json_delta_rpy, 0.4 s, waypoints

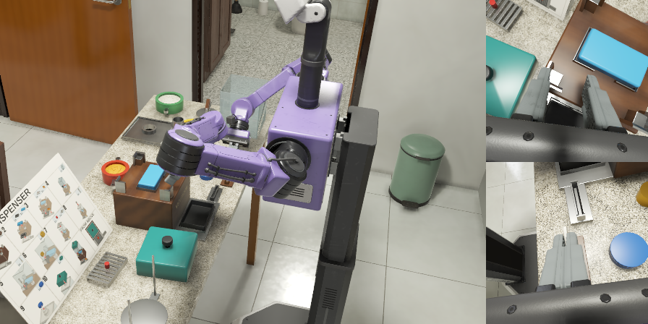R 304 -175 73, 1 77 -64, 100 -1 0, 2. L 416 120 204, 55 18 -82, 31 -95 0, 40. Base. Camera -56 1389 1206, 16 -80 -57, -97 -23 5

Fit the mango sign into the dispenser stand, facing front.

{"right": {"position": {"x": 0.2, "y": 0.2, "z": 0.0}, "rotation": {"roll": -0.1, "pitch": 0.0, "yaw": 0.0}, "grip": 0.00}, "left": {"position": {"x": 55.3, "y": 141.9, "z": -54.2}, "rotation": {"roll": 1.2, "pitch": -3.2, "yaw": 5.2}}}
